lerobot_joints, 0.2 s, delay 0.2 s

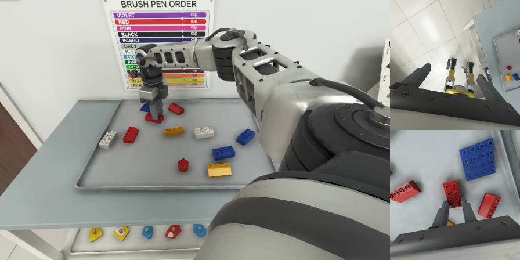R joints 89 49 -105 52 -80 77 -16, 543 -442 37, 0 0 -100, 31 -95 0, 30. L joints 152 31 -121 93 -40 97 -130, 374 153 388, 0 0 -100, 0 -100 0, 110. Torso joints 345. Base. Head -53 41. Camera 91 -68 447, 46 -61 -65, -80 -60 0
{"right_j1.pos": 88.7, "right_j2.pos": 48.7, "right_j3.pos": -105.2, "right_j4.pos": 51.7, "right_j5.pos": -80.3, "right_j6.pos": 76.8, "right_j7.pos": -16.0, "right_grip.pos": 27, "left_j1.pos": 152.4, "left_j2.pos": 31.2, "left_j3.pos": -120.9, "left_j4.pos": 92.8, "left_j5.pos": -39.6, "left_j6.pos": 96.8, "left_j7.pos": -130.2, "left_grip.pos": 100, "t1.pos": 344.7, "forward.pos": 0.0, "left.pos": 0.0, "turn_left.pos": 0.0, "pan.pos": -53.2, "tilt.pos": 40.6}

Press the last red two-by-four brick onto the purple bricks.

{"right_j1.pos": 88.4, "right_j2.pos": 48.6, "right_j3.pos": -105.2, "right_j4.pos": 51.6, "right_j5.pos": -80.3, "right_j6.pos": 76.5, "right_j7.pos": -16.0, "right_grip.pos": 12, "left_j1.pos": 152.5, "left_j2.pos": 31.2, "left_j3.pos": -120.9, "left_j4.pos": 92.8, "left_j5.pos": -39.6, "left_j6.pos": 96.8, "left_j7.pos": -130.2, "left_grip.pos": 100, "t1.pos": 344.7, "forward.pos": 0.1, "left.pos": 0.0, "turn_left.pos": 0.0, "pan.pos": -53.1, "tilt.pos": 40.6}
